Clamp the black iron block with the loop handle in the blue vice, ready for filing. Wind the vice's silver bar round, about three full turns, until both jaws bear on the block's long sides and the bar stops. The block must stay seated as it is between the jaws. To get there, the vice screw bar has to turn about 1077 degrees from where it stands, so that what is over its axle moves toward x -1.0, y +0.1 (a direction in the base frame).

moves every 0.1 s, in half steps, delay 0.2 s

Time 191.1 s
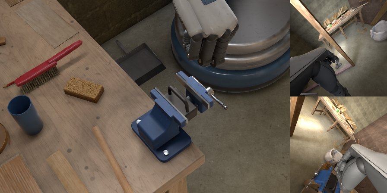C554 R507683398486598488562499421000t530562614i525568677m509562606r486557594l468555585e426614513 L624681503500600500436500577136t521516675i530352677m506351678r482350673l460353646e616683617

R438524464523504469500
R446534468523504471500
R459542476521502474500
R472542483518502478500
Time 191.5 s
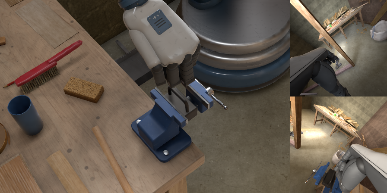C554 R494685391508599506561500420000t530562614i525568677m509562606r486557594l468555585e427613510 L624681503500600500436500577136t521516675i530352677m506351678r482350673l460353646e616683617

R485534494510502485500
R496520500505502491500
R500506504502502496500
hold
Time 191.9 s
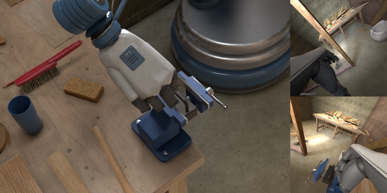C554 R488694388525595519560500420000t530562614i525568677m509562606r486557594l468555585e433618504 L624681503500600500436500577136t521516675i530352677m506351678r482350673l460353646e616683617

hold
hold
R498500502
R498504502
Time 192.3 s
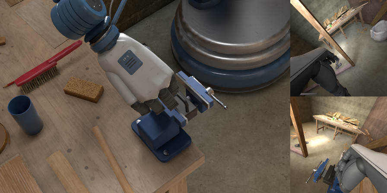C554 R488695388527594520559500419000t530562614i525568677m509562606r486557594l468555585e433620504 L624681503500600500436500577136t521516675i530352677m506351678r482350673l460353646e616683617

R500508502
R500508504
R500506504
R498506504
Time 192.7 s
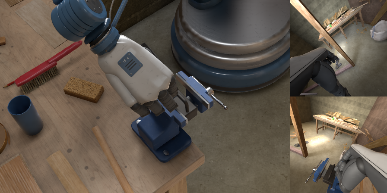C554 R488697388527594520559500419000t530562614i525568677m509562606r486557594l468555585e434620504 L624681503500600501436500577136t521516675i530352677m506351678r482350673l460353646e616683617

R498508504e505500491
R500508504
R500508502
R500508502
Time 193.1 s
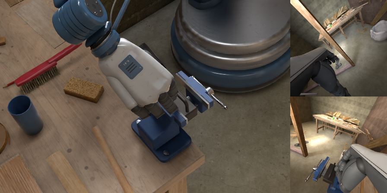C554 R488699388527594520559500419000t530562614i525568677m509562606r486557594l468555585e434621504 L624681503500600500436500577136t521516675i530352677m506351678r482350673l460353646e616683617

R498506504
hold
R500498504i500498499
hold
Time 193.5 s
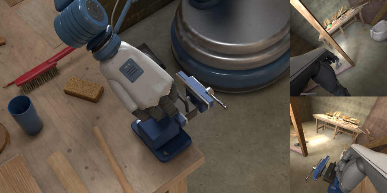C554 R488701388527594520559500419000t530562614i525568677m509562606r486557594l468555585e435622504 L624681503500600500436500577136t521516675i530352677m506351678r482350673l460353646e616683617

Ri500497499
R500498504
R503498506i500498500
R505500508i499500500
Ri499503501
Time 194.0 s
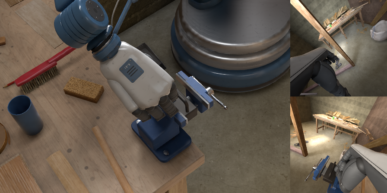C554 R488701388527594520559500419000t530562614i525565676m509562606r486557594l468555585e435622504 L624681503500600501436500577136t521516675i530352677m506351678r482350673l460353646e616683617

R503496506
R503494506
R505496506
R505496506
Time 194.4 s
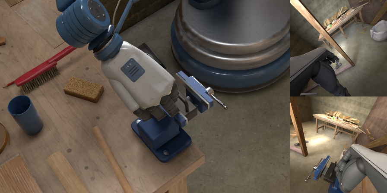C554 R488702388527594520559500419000t530562614i525567677m509562606r486557594l468555585e435622504 L624681503500600501436500577136t521516675i530352677m506351678r482350673l460353646e616683617

R505496506i500501500
R507496507
hold
R507496507i500503501
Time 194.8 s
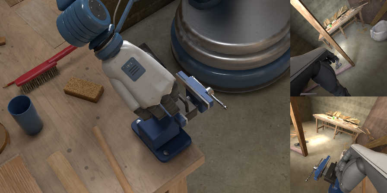C554 R489702389527594520559500419000t530562614i524568677m509562606r486557594l468555585e435622505 L624681503500600501436500577136t521516675i530352677m506351678r482350673l460353646e616683617

R507496509
R509496511i499504501
Ri499503501
R511496511
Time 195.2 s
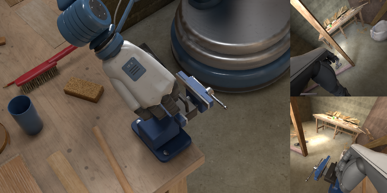C554 R489702389527594519559500419000t530562614i525567677m509562606r486557594l468555585e434622505 L624681503500600501436500577136t521516675i530352677m506351678r482350673l460353646e616683617

hold
R513496511 L500498502
R515496510
R515496512
